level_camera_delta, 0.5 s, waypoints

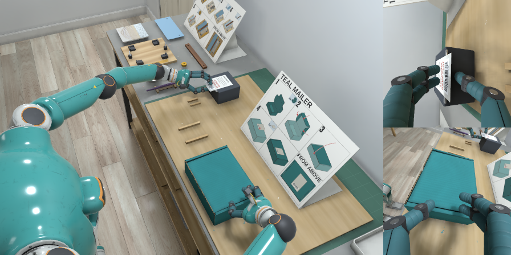R 154 953 570, -32 61 73, 80 -24 55, 40, tips 0 -29 145, 12 28 146, -12 28 146. L 73 1001 1178, 96 29 -4, -30 95 -11, 24, tips 0 22 146, 12 -20 147, -12 -20 147. Base. Camera 1091, 0 74 68, 100 0 0

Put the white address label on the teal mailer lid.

R500500500500500500499t500500500i500500500m500500500 L502500501500500500491t500494500i500505500m500505500 B500500500
